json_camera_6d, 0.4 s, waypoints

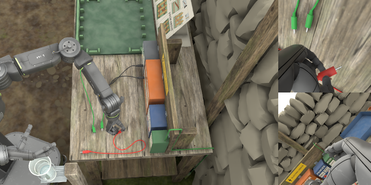R -328 148 1012, 52 -67 53, 79 61 0, 81, tips 13 -10 103, 18 89 104, 3 90 105, -11 90 102, -24 88 86. L -82 192 1438, 62 70 37, 73 -33 -59, 1, tips 15 -31 90, 15 -51 91, 5 -37 53, -9 -36 47, -18 -35 43. Base. Camera 1436, 6 -46 -89
{"right": {"position": [-0.328, 0.148, 1.012], "rotation": [0.324, -0.421, -0.847, 0.789, 0.614, -0.004], "gripper": 0.081, "thumb": [0.013, -0.010, 0.103], "index": [0.018, 0.089, 0.104], "middle": [0.003, 0.090, 0.105], "ring": [-0.011, 0.090, 0.102], "little": [-0.024, 0.088, 0.086]}, "left": {"position": [-0.082, 0.192, 1.438], "rotation": [0.288, -0.635, 0.717, 0.733, -0.335, -0.592], "gripper": 0.001, "thumb": [0.015, -0.031, 0.090], "index": [0.015, -0.051, 0.091], "middle": [0.005, -0.037, 0.053], "ring": [-0.009, -0.036, 0.047], "little": [-0.018, -0.035, 0.043]}, "base": [0.000, 0.000, 0.000]}

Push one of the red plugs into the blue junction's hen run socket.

{"right": {"position": [-0.328, 0.147, 1.012], "rotation": [0.322, -0.422, -0.847, 0.790, 0.614, -0.005], "gripper": 0.081, "thumb": [0.013, -0.010, 0.103], "index": [0.018, 0.089, 0.104], "middle": [0.003, 0.090, 0.105], "ring": [-0.011, 0.090, 0.102], "little": [-0.024, 0.088, 0.086]}, "left": {"position": [-0.034, 0.189, 1.449], "rotation": [0.740, -0.571, 0.356, 0.404, -0.046, -0.914], "gripper": 0.000, "thumb": [0.019, -0.055, 0.072], "index": [0.020, -0.028, 0.073], "middle": [0.005, -0.037, 0.053], "ring": [-0.008, -0.035, 0.048], "little": [-0.018, -0.034, 0.044]}, "base": [0.000, 0.000, -0.001]}
